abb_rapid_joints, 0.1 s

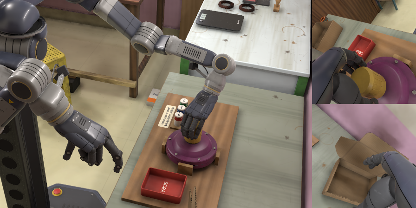R joints 95 66 -42 106 77 -104 -5, 347 -470 405, 0 0 -100, 100 0 0, 96, tips 15 -12 123, 24 105 124, 6 106 125, -10 40 66, -21 39 60. L joints -1 58 -35 35 65 -94 -100, 537 13 139, 0 0 -100, 51 86 0, 66, tips 15 -6 124, 21 -87 126, 4 -87 126, -13 -88 122, -28 -90 109. Torso joints 674. Base. Camera 599 -1160 1123, -13 78 -61, 98 19 4
T_ROB_R: MoveAbsJ [95.0,66.0,-41.6,106.3,77.0,-103.6,-5.4], vmax, fine, tool0;
T_ROB_R: g_MoveTo 96.0;
T_ROB_R: Set_thumb [15.1,-12.3,123.0];
T_ROB_R: Set_index [23.9,105.4,124.4];
T_ROB_R: Set_middle [6.0,106.3,125.3];
T_ROB_R: Set_ring [-9.9,39.8,66.0];
T_ROB_R: Set_little [-21.4,38.5,59.8];
T_ROB_L: MoveAbsJ [-1.2,58.0,-34.6,34.8,65.1,-94.4,-99.9], vmax, fine, tool0;
T_ROB_L: g_MoveTo 65.7;
T_ROB_L: Set_thumb [15.1,-6.3,124.5];
T_ROB_L: Set_index [21.5,-87.1,125.8];
T_ROB_L: Set_middle [3.9,-86.9,125.5];
T_ROB_L: Set_ring [-12.8,-87.6,121.7];
T_ROB_L: Set_little [-28.0,-89.6,109.1];
Set_torso [674.3];
Set_base [0.0,0.0,0.0];

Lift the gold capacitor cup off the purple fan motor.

T_ROB_R: Set_thumb [14.9,-12.0,123.1];
T_ROB_R: Set_index [23.1,105.6,124.3];
T_ROB_R: Set_middle [6.1,106.3,125.3];
T_ROB_R: Set_ring [-10.0,39.8,65.7];
T_ROB_R: Set_little [-21.1,38.5,59.1];
T_ROB_L: MoveAbsJ [-1.1,57.9,-34.6,35.1,65.0,-94.4,-99.8], vmax, fine, tool0;
T_ROB_L: g_MoveTo 58.0;
T_ROB_L: Set_thumb [15.1,-14.3,124.5];
T_ROB_L: Set_index [21.5,-80.1,125.8];
T_ROB_L: Set_middle [3.9,-81.9,125.5];
T_ROB_L: Set_ring [-12.8,-82.5,121.7];
T_ROB_L: Set_little [-27.0,-82.6,109.1];
Set_base [0.1,0.0,0.0];
